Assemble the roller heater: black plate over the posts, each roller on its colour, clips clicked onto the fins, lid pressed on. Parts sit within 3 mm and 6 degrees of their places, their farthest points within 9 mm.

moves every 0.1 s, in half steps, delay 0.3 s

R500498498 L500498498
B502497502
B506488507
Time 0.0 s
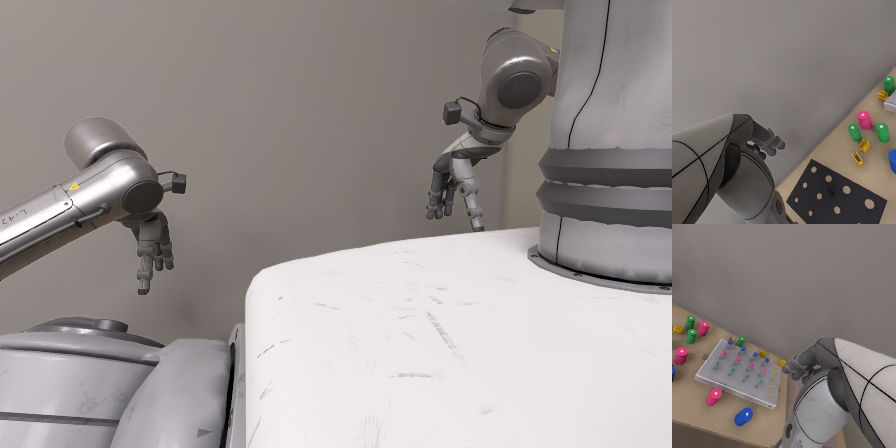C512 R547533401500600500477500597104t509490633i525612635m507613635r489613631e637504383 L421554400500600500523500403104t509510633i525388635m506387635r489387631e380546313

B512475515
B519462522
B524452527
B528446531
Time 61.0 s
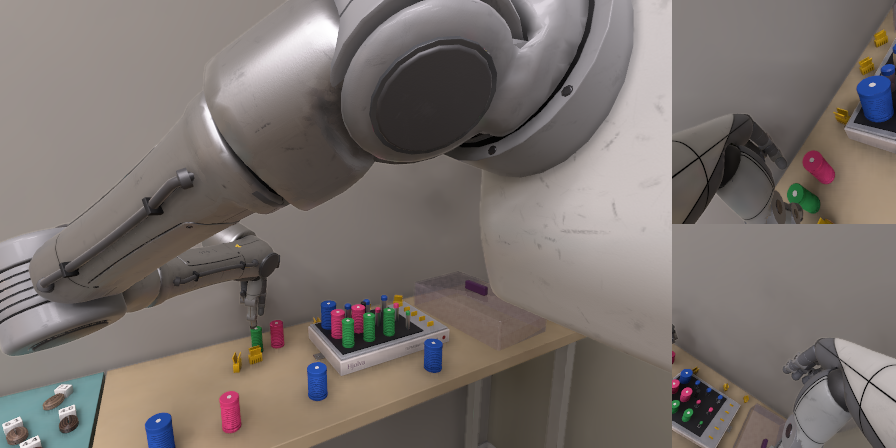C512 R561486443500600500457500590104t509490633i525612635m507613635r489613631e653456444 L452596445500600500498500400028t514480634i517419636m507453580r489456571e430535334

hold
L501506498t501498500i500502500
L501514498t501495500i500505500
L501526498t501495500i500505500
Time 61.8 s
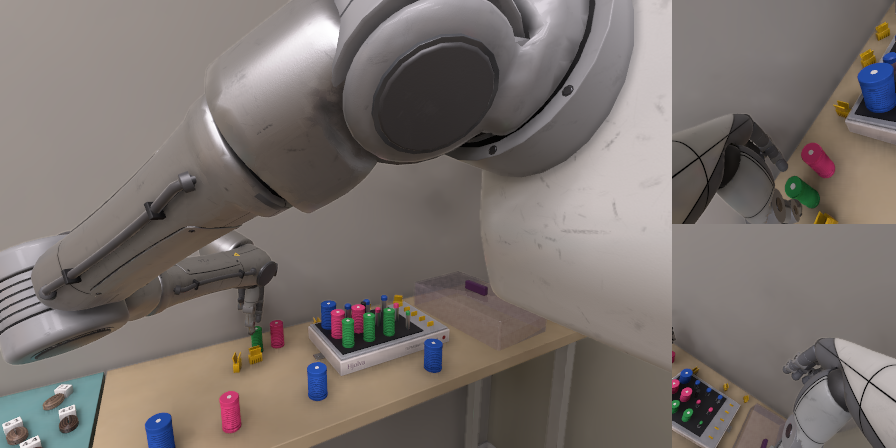C512 R561486443500600500457500590104t509490633i525612635m507613635r489613631e653456444 L451601445500600500498500400022t514476634i517423636m507453580r489456571e431536334

Lt501496500i500506500
Lt501496500i500506500
Lt500499500i500504500
L501488498t500496499i500505498
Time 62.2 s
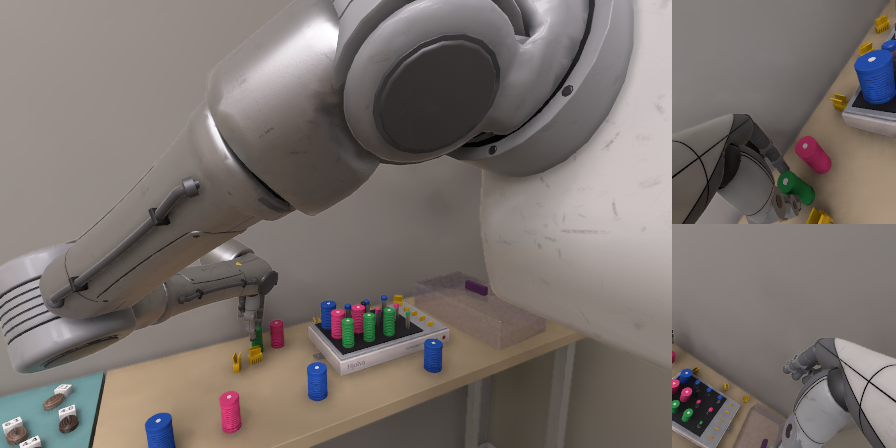C512 R561486443500600500457500590104t509490633i525612635m507613635r489613631e653456444 L451604445500600500498500400014t515471634i517430636m507453580r489456571e432539334

L501472498t501491498i501508497m500500497r500500497
L503444499t501487496i502511496
L510420497t501488497m500500496r500500497
L529404499t501488497i502511497m500500497r500500497e479456513
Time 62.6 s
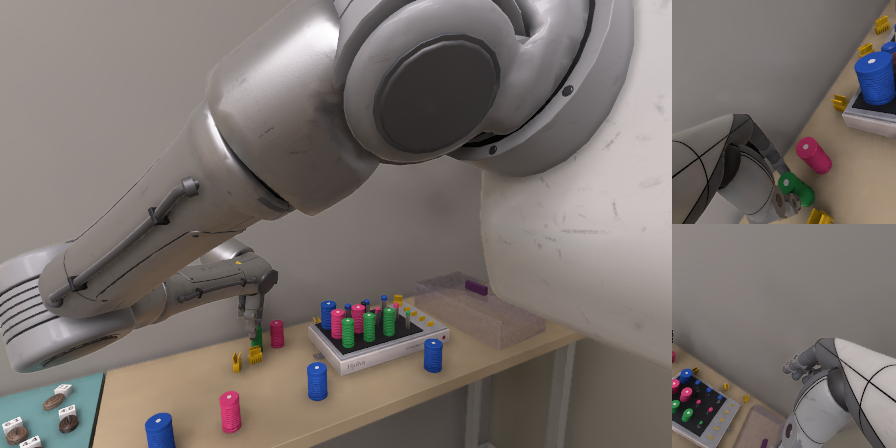C512 R561486443500600500457500590104t509490633i525612635m507613635r489613631e653456444 L451603445500600500498500400012t515471634i516432636m507453580r489456571e432538334

L554406500t500488497m500500497r500500497
L581424503t501488497m500500497r500500497
L602450503t501488497m500500497r500499497
L614470506t501488497m500500497r500499497
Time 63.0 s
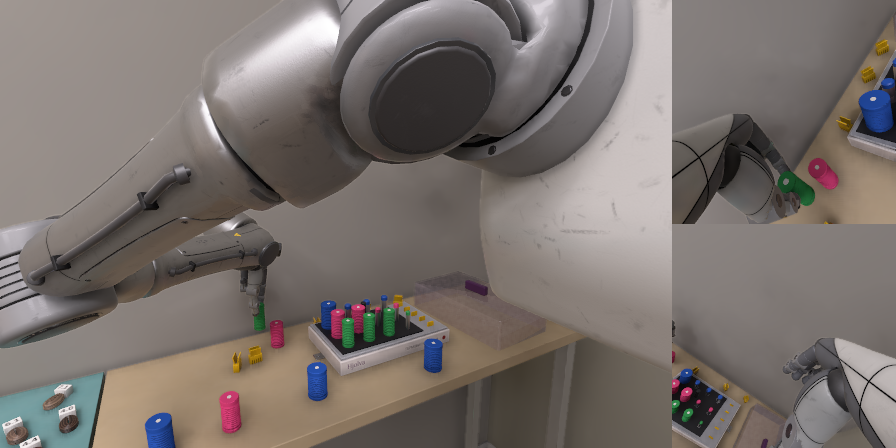C512 R561486443500600500457500590104t509490633i525612635m507613635r489613631e653456444 L455587445500600501498501400010t515469634i517433635m507452576r489456567e429532334

L617480505t501488497m500500497r500499497
L618484503t501488497m500500497
L618484503t501488497m500500497r500499498e545522559
L620484503t501488497m500499497e550518564
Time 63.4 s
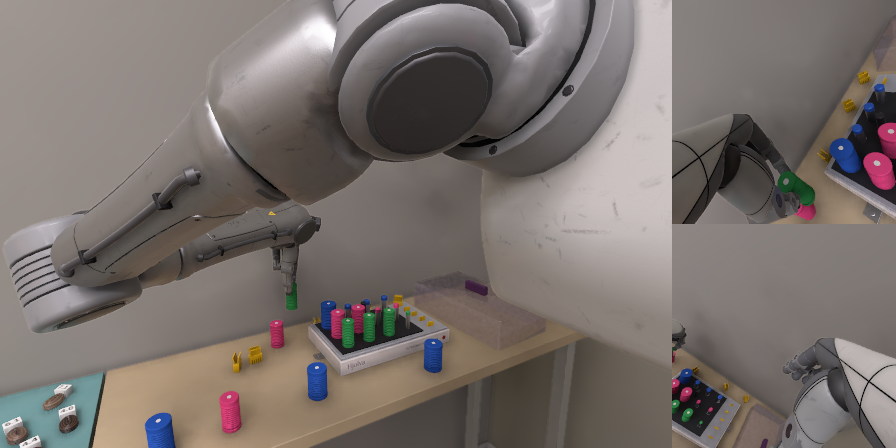C512 R561486443500600500457500590104t509490633i525612635m507613635r489613631e653456444 L475578446500600500498500400010t515469634i517433635m507452572r489455563e431532341

L618486503t501488497r500499499
L618486503t501488497
L618486503t501488497r500499500
L618486503t501488497
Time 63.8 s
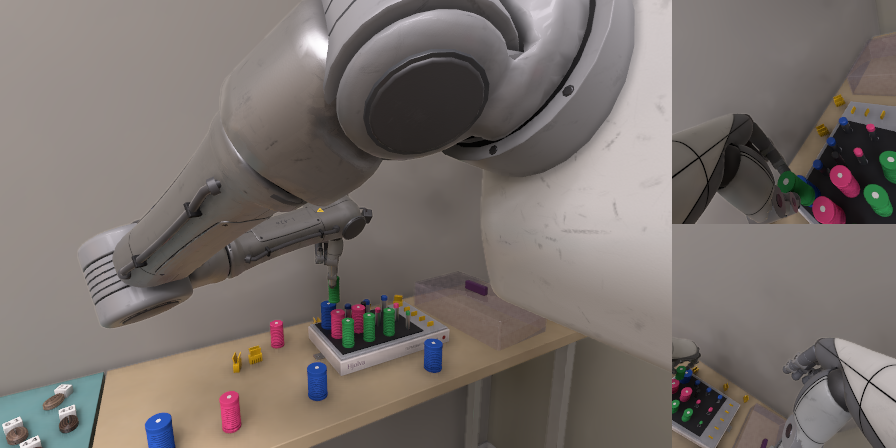C512 R561486443500600500457500590104t509490633i525612635m507613635r489613631e653456444 L499575447500600500498500400011t515469634i517433635m507452568r489454561e440537352

L615492504t501488497e575512561
L605512502t501488497e571514548
L586530501
L555538499
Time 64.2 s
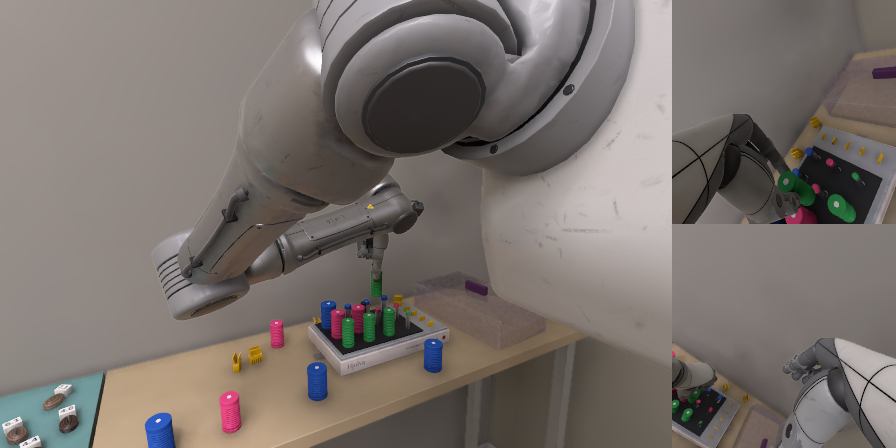C512 R561486443500600500457500590104t509490633i525612635m507613635r489613631e653456444 L523572448500600500498500400011t515469634i517433635m507451568r489453560e454542365

L522534498
L503520497
hold
hold
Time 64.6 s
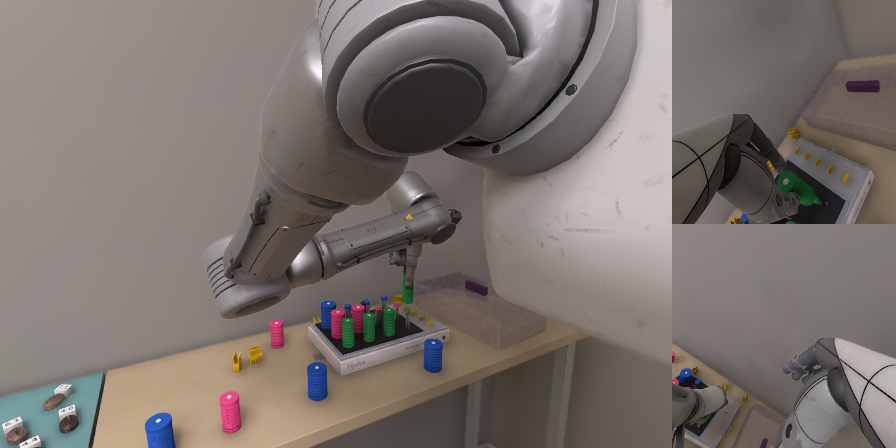C512 R562486443500600500457500590104t509490633i525612635m507613635r489613631e653456444 L539578449499600500498500400011t515469634i517433635m507451568r489453561e467545372

hold
hold
hold
L497498497
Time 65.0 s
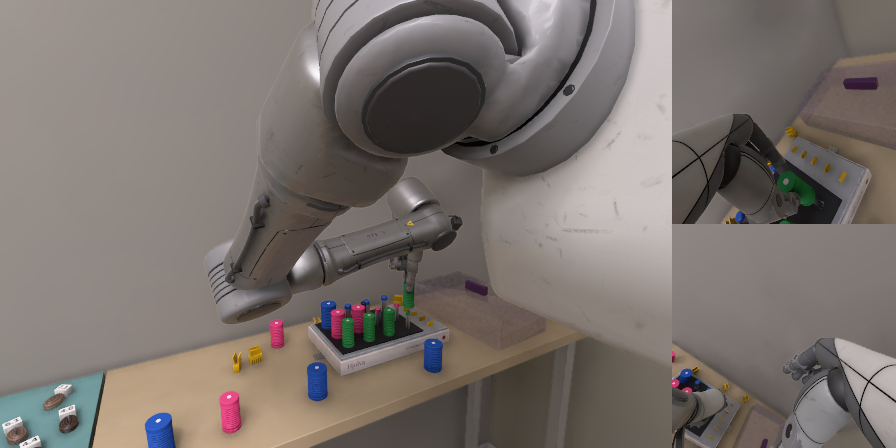C512 R561486443500600500457500590104t509490633i525612635m507613635r489613631e653456444 L539580449500600500498500400011t515469634i517433635m507451568r489453561e468547371

L495498496
hold
hold
hold
L498508499
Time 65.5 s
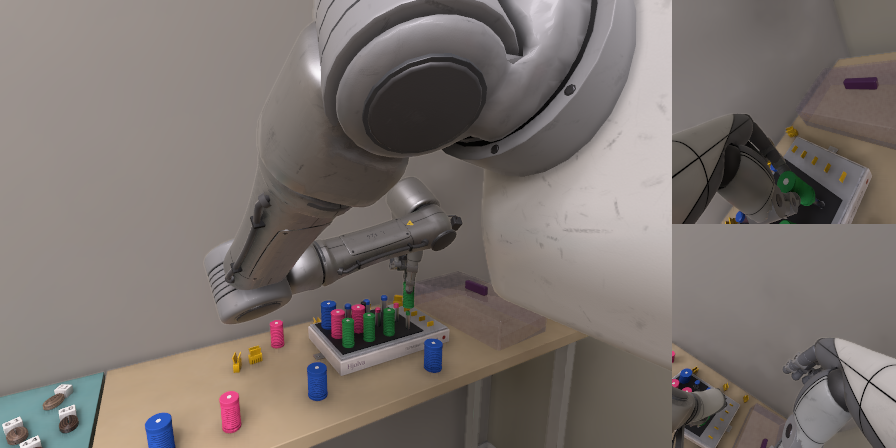C512 R561486443500600500457500590104t509490633i525612635m507613635r489613631e653456444 L538580449500600500498500400011t515469634i517433635m507451568r489453561e468547371

L497522501
L498540499
L499550497
L499546497
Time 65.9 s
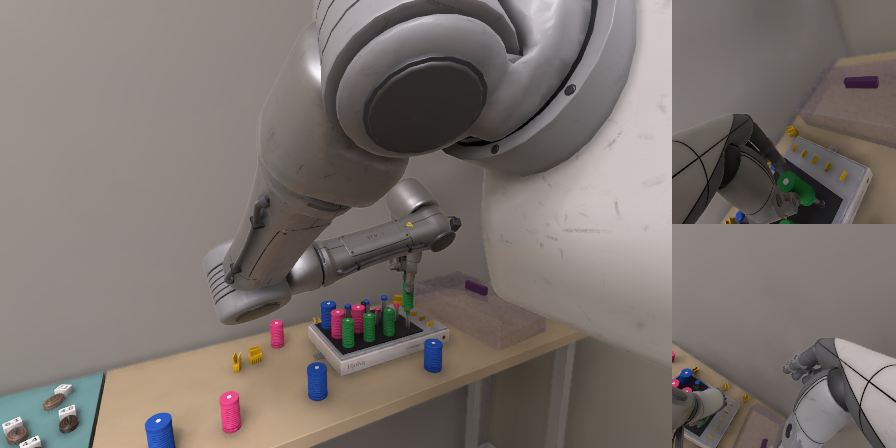C512 R562486443500600500457500590104t509490633i525612635m507613635r489613631e653456444 L538582449500600500498500400011t515469634i517433635m507451568r489453561e467547371

L499530497
L499516497
L499504497
hold
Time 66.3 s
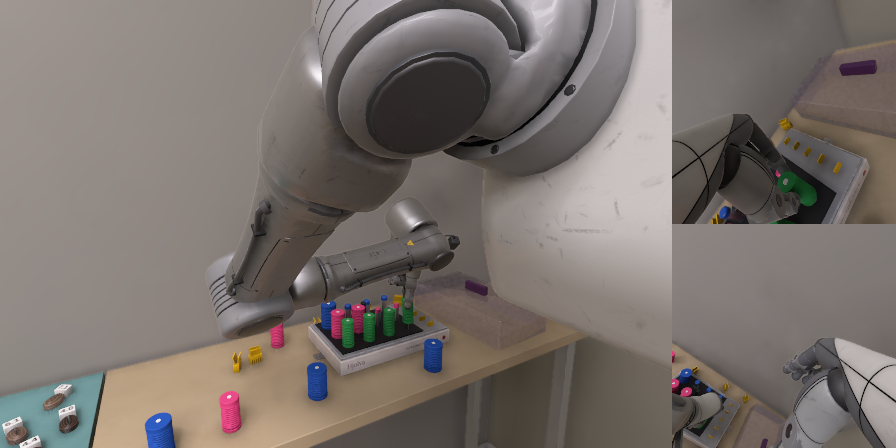C512 R561486443500600500457500590104t509490633i525612635m507613635r489613631e653456444 L538591449500600500498500400011t515469634i517433635m507451568r489453561e469551368

hold
L499502497t501494499i501506499
L499508497t500499500i500501500e497496501
L499510497t500501500i500499500
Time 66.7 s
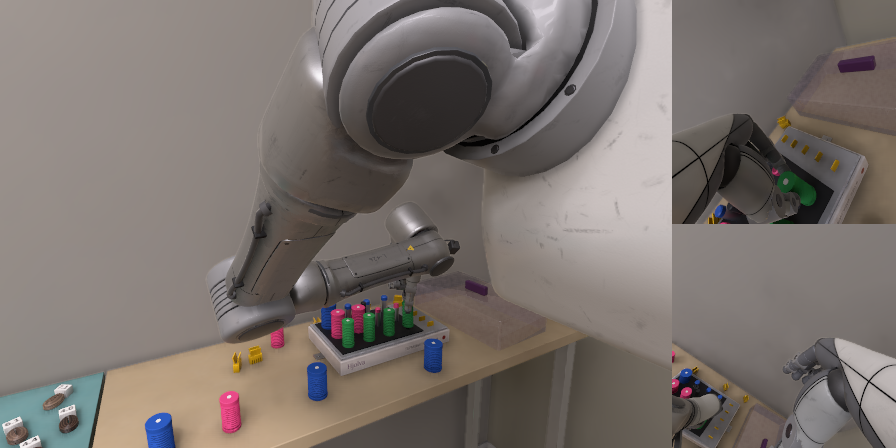C512 R561486443500600500457500590104t509490633i525612635m507613635r489613631e653456444 L538592449500600500498500400011t515469634i517433635m507451568r489453561e469552367

L498506499
Lt500501500i500499500
Li500499500
L499494497t499504500i500495500m500500501
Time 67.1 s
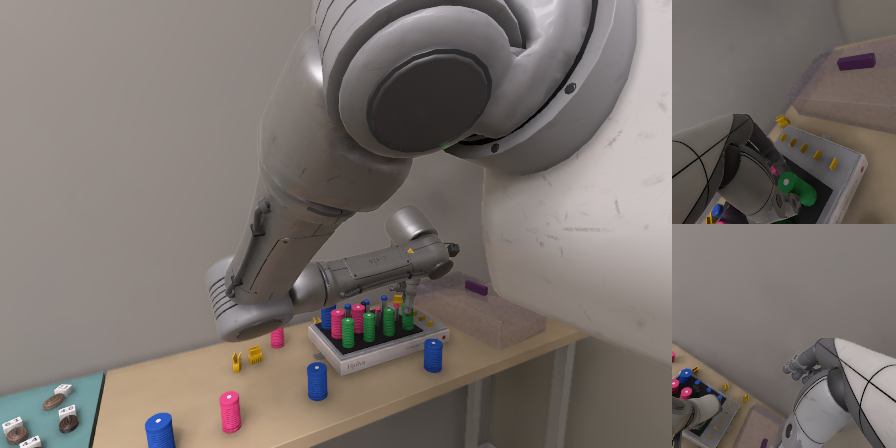C512 R561486443500600500457500590104t509490633i525612635m507613635r489613631e653456444 L538594449500600500498500400013t515471634i517431636m507451568r489453561e469551367

L500486496t499509500i500490500m500501506r500502505
L500470494500502500500t498511500i499488500r500503507
L503456488500506500500t498509500i499489500m500500506r500503507
L510450470500510500500t499504500m500500506r500501506
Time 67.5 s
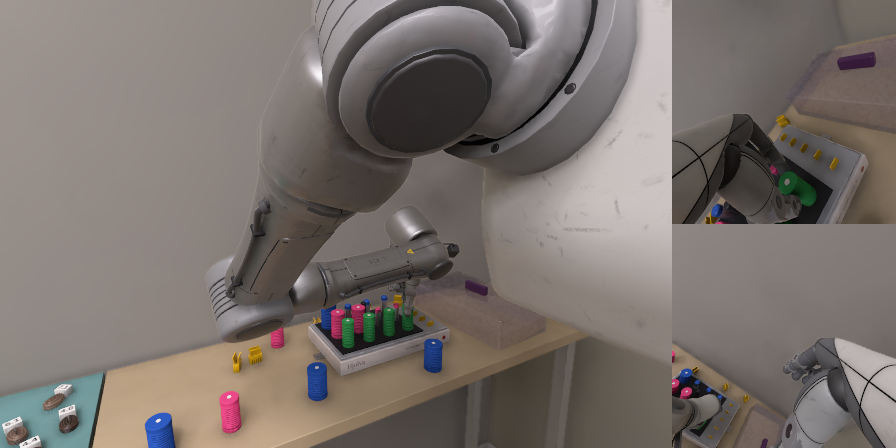C512 R561486443500600500457500590104t509490633i525612635m507613635r489613631e653456444 L538594449500600500498500400017t515473634i517428636m507451568r489453561e469552367

L517460447500512500500m500501506
L527488424500512500500e489510480
L532520411498510499500r500500501e492526467
L532544411498510499500e498534458
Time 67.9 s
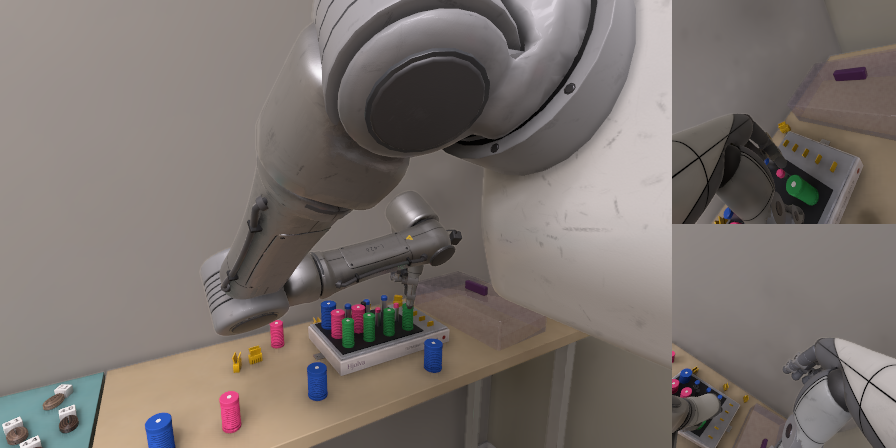C512 R561486443500600500457500590104t509490633i525612635m507613635r489613631e653456444 L540585445500600500493500400033t513483634i516416636m507452577r489457569e467549368

L526552426498510499500e500534459
L517548453500508500500
L507536477500506500500
L501520492
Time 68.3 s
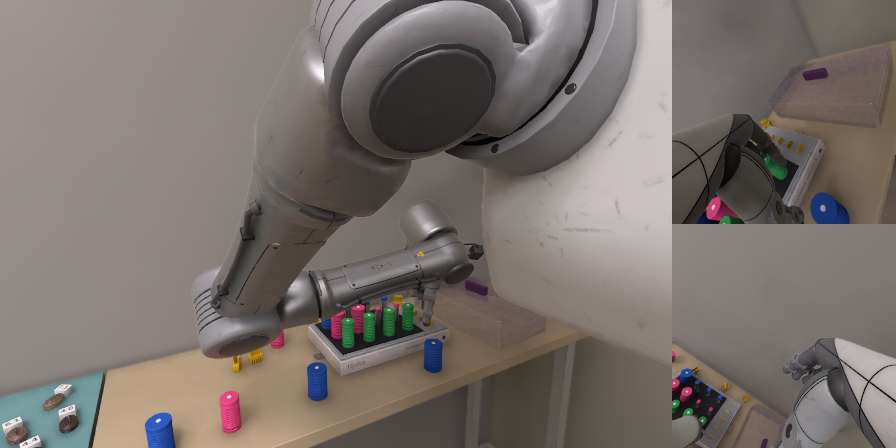C512 R561486443500600500457500590104t509490633i525612635m507613635r489613631e653456444 L546590429500600500486500401033t513483634i516416636m507453580r489457571e465554362

hold
hold
hold
L499504497t501497500i500504500
